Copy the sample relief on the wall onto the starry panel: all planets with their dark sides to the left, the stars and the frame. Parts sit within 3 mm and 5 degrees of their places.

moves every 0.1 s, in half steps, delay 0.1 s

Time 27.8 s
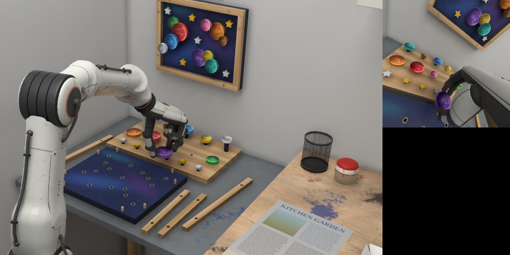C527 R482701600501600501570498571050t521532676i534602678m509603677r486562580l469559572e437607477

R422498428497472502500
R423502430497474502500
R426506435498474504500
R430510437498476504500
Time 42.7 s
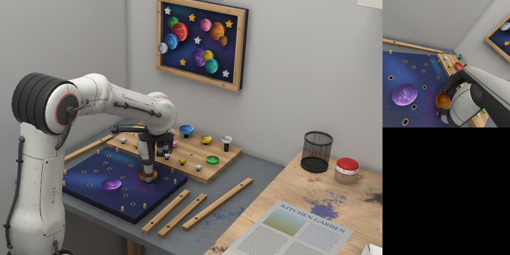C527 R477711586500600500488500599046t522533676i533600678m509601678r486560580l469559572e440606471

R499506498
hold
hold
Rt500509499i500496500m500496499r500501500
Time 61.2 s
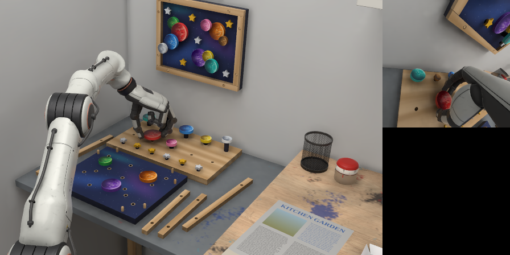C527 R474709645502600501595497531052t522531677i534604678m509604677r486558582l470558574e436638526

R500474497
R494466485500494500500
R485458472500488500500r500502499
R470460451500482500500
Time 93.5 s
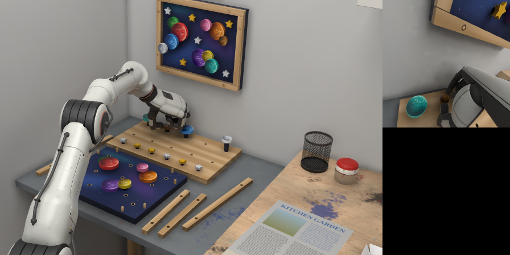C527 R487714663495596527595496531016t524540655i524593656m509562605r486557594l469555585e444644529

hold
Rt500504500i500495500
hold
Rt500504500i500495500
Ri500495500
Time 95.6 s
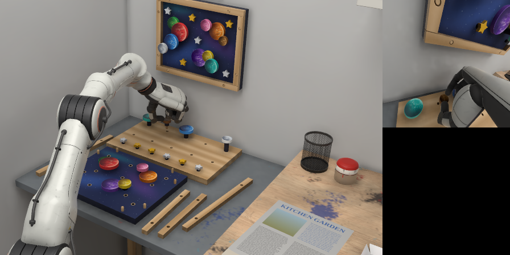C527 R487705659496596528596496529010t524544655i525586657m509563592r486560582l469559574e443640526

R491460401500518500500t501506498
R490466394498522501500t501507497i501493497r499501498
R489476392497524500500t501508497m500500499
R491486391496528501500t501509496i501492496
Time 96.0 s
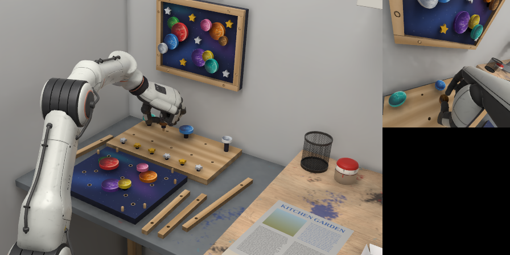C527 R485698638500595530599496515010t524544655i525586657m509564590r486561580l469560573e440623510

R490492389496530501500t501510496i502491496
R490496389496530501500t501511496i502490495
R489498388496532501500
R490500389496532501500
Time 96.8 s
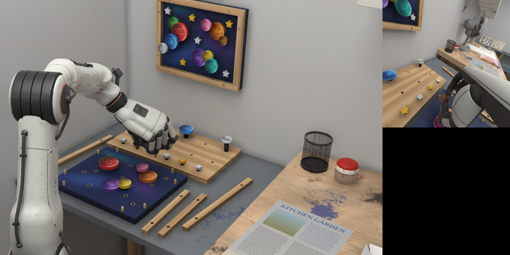C527 R481697592512596527595496471010t524544655i525586657m509564589r485561580l469560572e434608482

R493534424497528500500
R496546446496524501500
R500546468496518501500
R500534486497510502500
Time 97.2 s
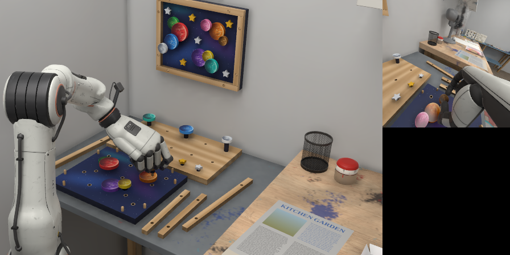C527 R480705577517596524588496453010t524544655i525586657m509564589r485561580l469560572e433607477

R499518496498504501500
R500506497t501510496
Rt501507497i501493497
R500498497498500501500t501506498i501495498
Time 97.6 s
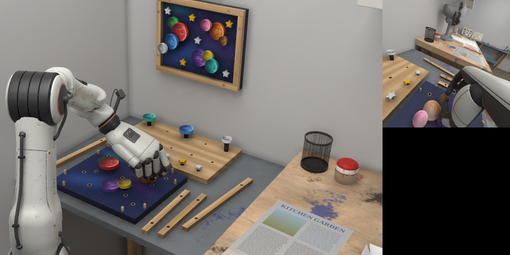C527 R480709576517596522587496450010t524544655i525586657m509564589r485561580l469560572e433607480

hold
hold
R500500497500502500500
R500502497500504500500
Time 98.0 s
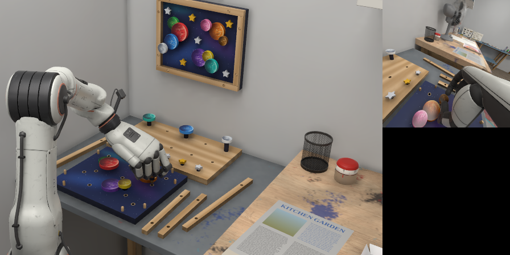C527 R480709576517596522587496450010t525544655i525586657m509564589r485561580l469560572e433607480

R500504497500504500500
R500506497
R500504497
R500504497
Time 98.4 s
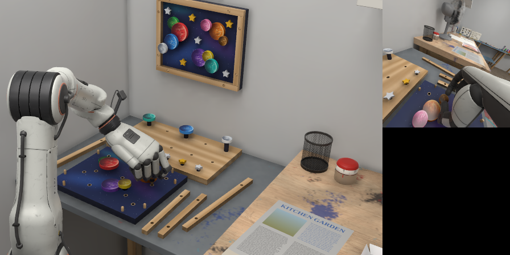C527 R480710576517596521585496448010t525544655i525586657m509564589r485561580l469560572e433608482

hold
R500502497
R500502500
R500504500
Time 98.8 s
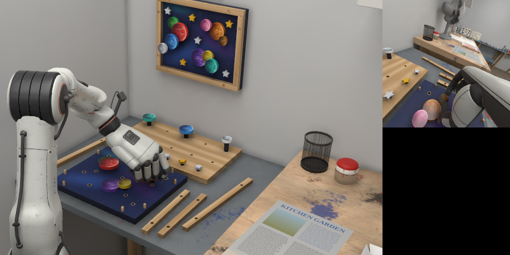C527 R479711576517596521585496448010t525544655i525586657m509564589r485561580l469560572e433608482

R500504497
R500504497
R500506497
R502506499
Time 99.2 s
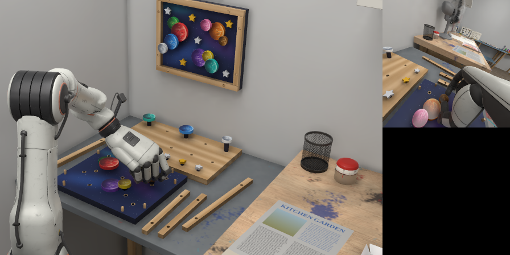C527 R479712576517596521585496448010t525544655i525586657m509564589r485561580l469560572e433608482

R500506497
R500506497
R500506497
hold
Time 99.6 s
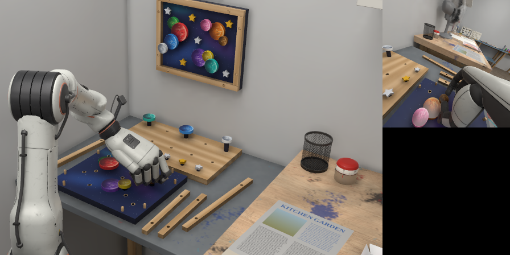C527 R479714576517596521585496448010t525544655i525587657m509564589r485561580l469560572e433608483

Ri501494497
R500498497t501507497i501493497
hold
hold
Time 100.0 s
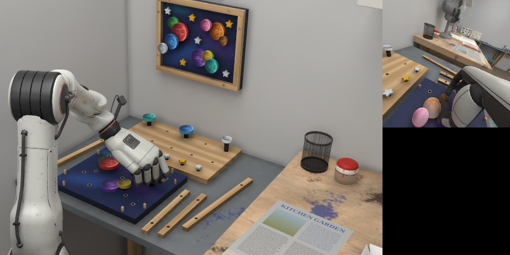C527 R479714576517596521585496448010t525544655i525586657m509564589r485561580l469560572e433608483

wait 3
Rt500504499i500497499
Rt501500500i500499500
Rt500499500i500501500
Rt500498500i500502500
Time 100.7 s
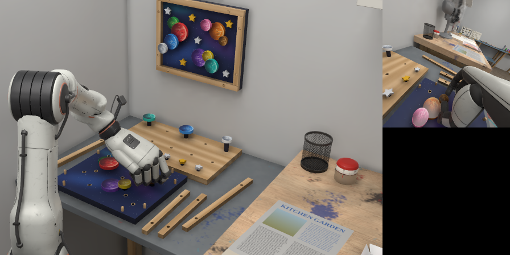C527 R479714576517596521585496448010t525544655i525587657m509564589r485561580l469560572e433608483

Rt500497500i500503500
Rt499495500i499507500m500498506r500497504l501497503
Rt499497499i499505499m500497510r501496505l500498504
Rm500497511r500498509l501497508
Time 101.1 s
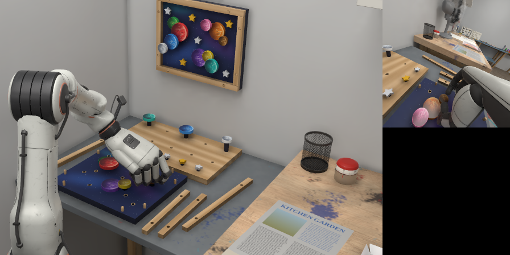C527 R479714576517596521585496448016t525540655i524592657m509563593r485559582l469558574e433608483

Rm499500509r500499506l501500505
Rm499501506l501500503
R502496499t500501500r500500503l501500502
R502488499m500500502r500500503l500500502
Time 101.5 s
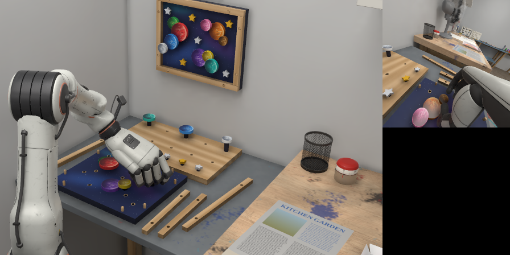C527 R479714576517596521585496448017t524539654i524594657m509562604r486557589l469557580e433608483

R504482509t499495500i499505500r500500503l500500502
R508480529502496499500t498490504i498509503r500500503l500500502
R518478553500492500500
R525474576500488500500i499504502l501499502
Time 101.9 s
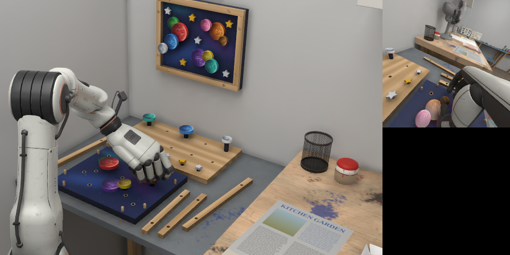C527 R481710580517596522586496450027t523533657i523601659m509561605r486557593l469556583e433609486

R530474589500484500500
R529478592502480499500
R533482594503476500500
R533488597503472500500
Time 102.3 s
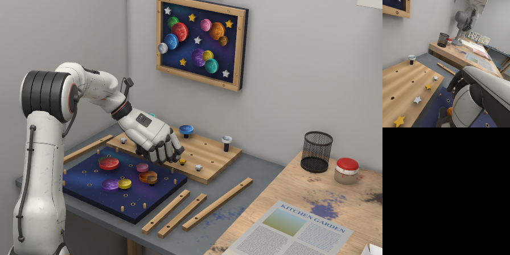C527 R486706597515596522591495459031t522530658i523603660m509561605r486557594l470555585e435613495

R533494597504468499500
R533496597504466499500
R532496593504468499500
R531496591504470499500
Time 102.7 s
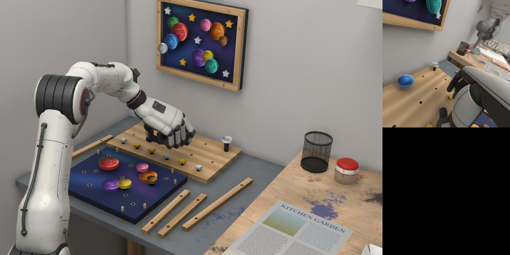C527 R494705622508596525598496483031t522530658i523603660m509561605r486557594l470555585e440622508

R527500586504472499500
R527502582504474499500
R525502573504478499500
R521502564504484499500
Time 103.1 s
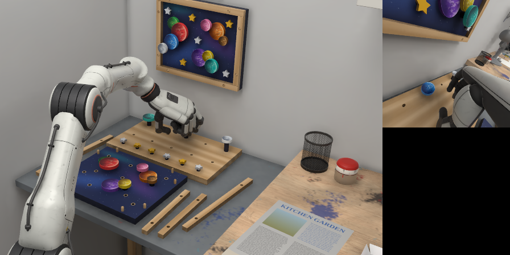C527 R499705638504597526600496501031t522530658i523603660m509561605r486557594l470555585e444629516

R515502548504488499500
R512504531
R506500515504496499500
hold
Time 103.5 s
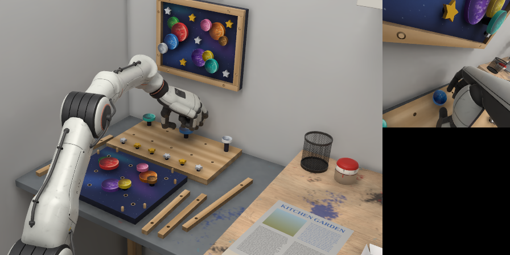C527 R502706649502596527599496510031t522530658i523603660m509561605r486557594l470555585e447637523

hold
hold
R502498499
R504500502
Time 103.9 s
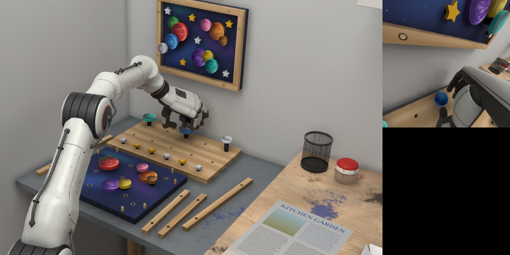C527 R502706650502596528599495511031t522530658i523603660m509561605r486557594l470555585e447637523

R509502509
R511506512
R510512510
R506514505
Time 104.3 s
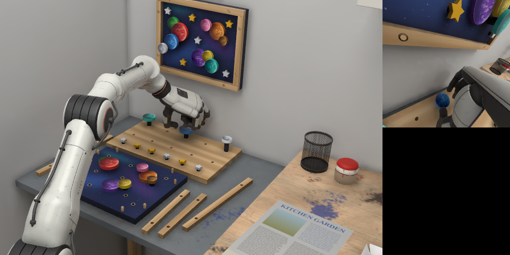C527 R504707652502596528599495511031t522530658i523603660m509561605r486557594l470555585e448640525

R503512500
R500510497
hold
R499500498
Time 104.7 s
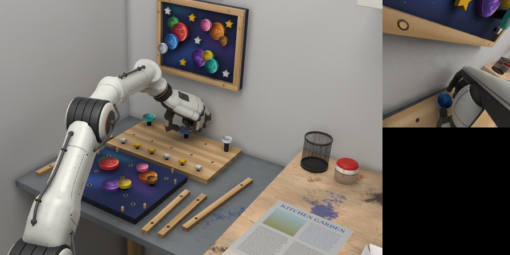C527 R504711653501596528599495511031t522530658i523603660m509561605r486557594l470555585e448641526

hold
Rt501503496i501498497
Rt502506496i501496497
Rt501505497i501496498
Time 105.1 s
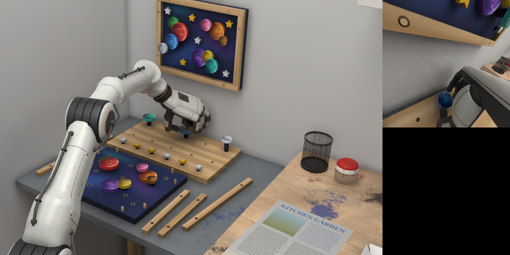C527 R504711653502596528599495511028t523532656i523601658m509561605r486557594l470555585e448641526

Ri500496499
Ri501495500
Rt499498502i500498499
Rt500501501i501496498m500500497r500500497l500501498
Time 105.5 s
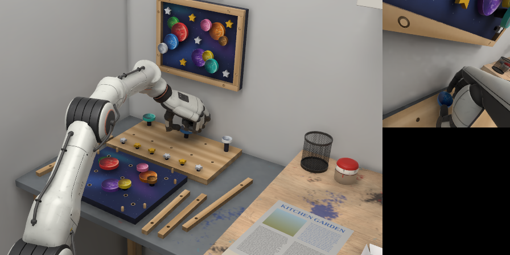C527 R504711653502596528599495511024t523534655i524597657m509561605r486557594l470555585e448641526

Rt500503500m500500496r500500496l501500496
Rt502507497i501494499m500500495r500500496l501501496
Rt502508496m500500495r500500496l501501496
Rt501508497i501493499m500500496r500500496l500501497
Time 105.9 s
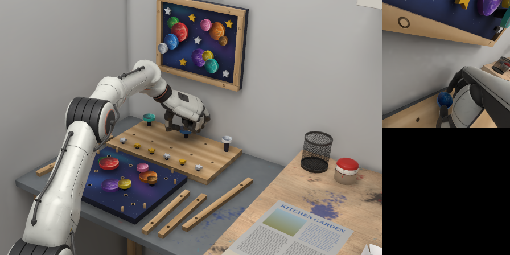C527 R504711653502596528599495511024t524534655i524597656m509561600r486557590l470556581e448641526

R500494497i501491497m500500496r500501496l500501497
R500488497t500508498m500500496r500501496l500501497
R500480497i502490496m501500496r500501496l500501497
R500476497t501506498i501493498m501501496r500501496l500501497
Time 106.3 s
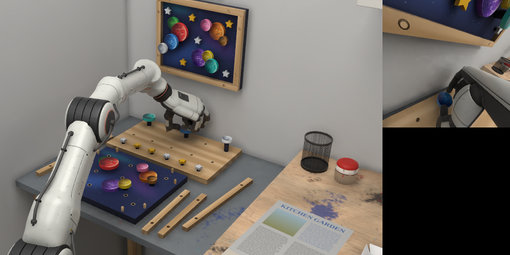C527 R504709653502596528599495511023t523535655i524597657m509562595r486558585l469558576e448641526

R500476497t501505498i501494498m500501497l500501497
R499476496m500501497r500502498
R488470487500502500500m500501498r499502498
R471460474
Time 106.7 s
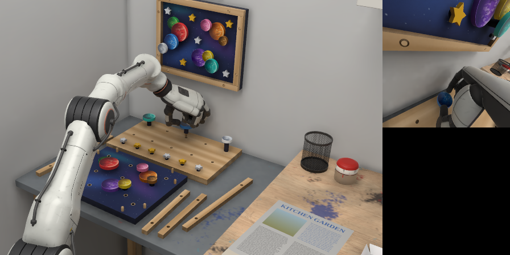C527 R504705653502596528599495511024t524534655i524597657m509563591r486559581l469559573e448640525

R453448458500504500500m500501499r499501499
R440440444500506500500t501506498r500501499
R432446436500506500500t501507498i501493497
R427458432498508501500t501508498i501492497
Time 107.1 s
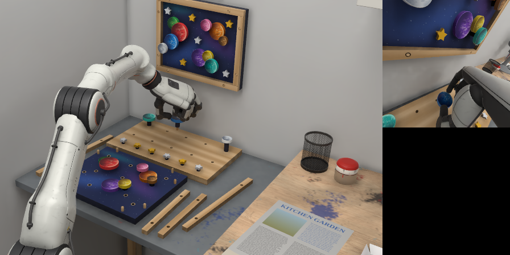C527 R495695645502596529600495508025t524534655i524597657m509564589r485561580l469559573e443630517

R422470428498510501500t501509497i502491496
R419480428497510500500t501510497i502490496
R419492428496512501500i502489496
R419498428497512502500t501511497
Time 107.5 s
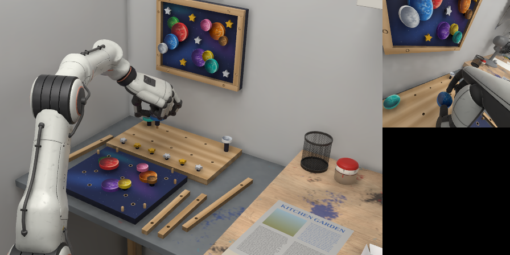C527 R478688630505595530600495501025t524534655i524597657m509564589r486561580l469559573e435618503

R418500426497512502500
R419498425497512502500
R418500426496512501500
R419502428497512500500
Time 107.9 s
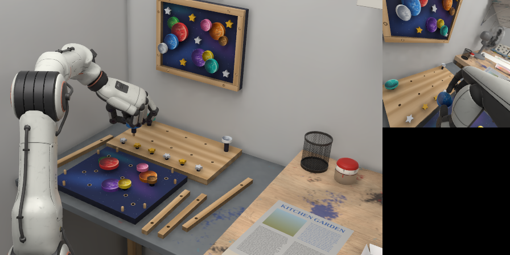C527 R458688613507595529600495491024t524534655i524596657m509564589r486561580l469559573e428611490

R421508431498512501500
R429516435497512502500
R440534444497512502500
R451550456497510502500
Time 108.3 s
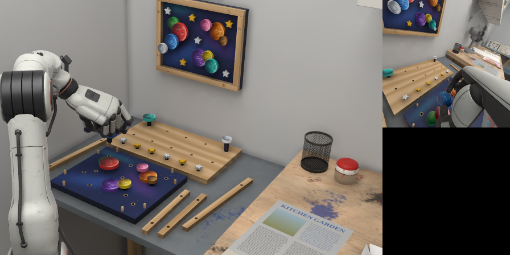C527 R444690600509595528599495483024t524534655i524596657m509564589r486561580l469559573e426609484

R467558472497508502500
R483558483
R493544490498502501500
R498526494498502501500t501510497i501491497l500501499
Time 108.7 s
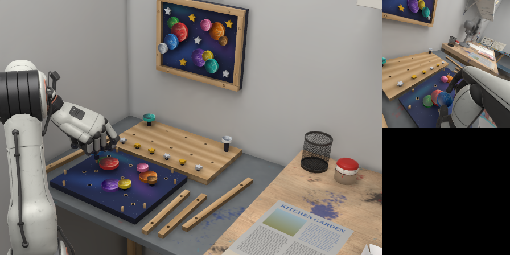C527 R436702594511596527597495478024t524534655i524596657m509564589r486561580l469559573e423609485

R500510497t501511496i501490496
R502502499t501508497i501492497
Rt501505498i501495498
hold
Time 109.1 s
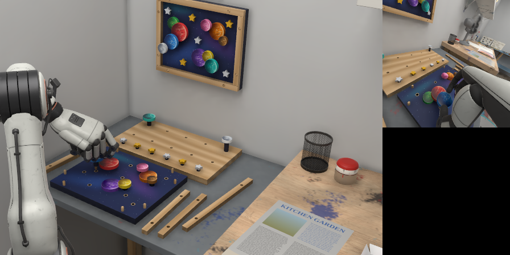C527 R436706593511596526597496477024t523534655i524597657m509564589r486561579l468560572e423610486

hold
R500500497500502500500
R499502498500504500500
R499506498
R500506497
